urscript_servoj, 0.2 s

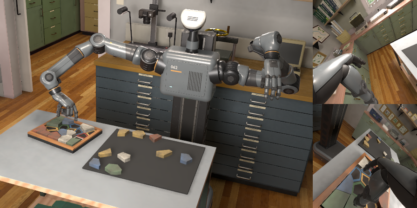R joints 54 104 -92 71 -28 78 51, 410 -546 73, 4 -6 -100, 6 100 -5, 56, tips 16 -3 123, 28 95 125, 6 43 74, -13 40 66. L joints -14 84 64 134 91 -108 48, 371 401 384, 0 0 -100, -96 -29 0, 96, tips 17 13 122, 29 -106 123, 6 -107 125, -18 -107 121. Torso joints 607. Base. Camera 1947 373 990, -87 -25 -42, -30 95 6
servoj([0.9459, 1.8210, -1.6118, 1.2438, -0.4818, 1.3591, 0.8920]) # right
rq_move(107) # right
set_thumb([0.016, -0.003, 0.123]) # right
set_index([0.028, 0.095, 0.125]) # right
set_middle([0.006, 0.043, 0.074]) # right
set_ring([-0.013, 0.040, 0.066]) # right
servoj([-0.2415, 1.4583, 1.1160, 2.3392, 1.5898, -1.8807, 0.8454]) # left
rq_move(0) # left
set_thumb([0.017, 0.013, 0.122]) # left
set_index([0.029, -0.106, 0.123]) # left
set_middle([0.006, -0.107, 0.125]) # left
set_ring([-0.018, -0.107, 0.121]) # left
set_torso([0.607])
set_base([0.000, 0.000, 0.0000])

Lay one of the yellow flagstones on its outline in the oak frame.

servoj([0.9467, 1.8961, -1.5803, 1.4782, -0.5292, 1.2782, 0.9572]) # right
rq_move(108) # right
set_thumb([0.017, -0.003, 0.123]) # right
set_index([0.028, 0.096, 0.125]) # right
set_middle([0.006, 0.044, 0.074]) # right
set_ring([-0.013, 0.040, 0.067]) # right
servoj([-0.2415, 1.4586, 1.1154, 2.3388, 1.5896, -1.8797, 0.8457]) # left
set_base([0.000, 0.000, -0.0002])
